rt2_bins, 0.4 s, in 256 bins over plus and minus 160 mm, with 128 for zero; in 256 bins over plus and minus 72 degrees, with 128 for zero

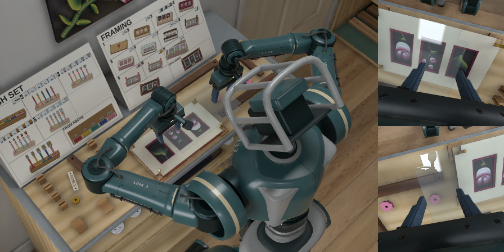R 400 -181 91, 0 11 -99, 1 99 11, 62. L 402 58 91, 1 -11 -99, 0 99 -11, 63. Base. Camera -326 693 1588, 39 -39 -83, -67 -74 3

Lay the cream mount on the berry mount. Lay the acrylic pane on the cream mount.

0 126 186 124 128 128 128 114 127 186 124 128 128 128 112 128 128 128
